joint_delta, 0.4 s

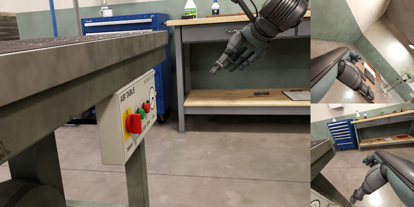R joints -40 94 105 -145 83 7, 266 -903 744, 35 -59 -73, -83 -56 5, 114, tips 18 -13 147, 25 124 148, 5 125 149, -15 125 145, -33 123 122. L joints -13 17 128 -45 -46 139, 538 452 762, 99 -8 -8, -9 -99 -8, 114, tips 18 13 147, 25 -124 148, 5 -124 149, -15 -125 145, -33 -123 122. Torso joints 536. Camera 855 -293 864, -50 -83 -25, -85 53 -6

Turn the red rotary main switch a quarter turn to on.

R490513502510492509500 L502502505505495495500 T495
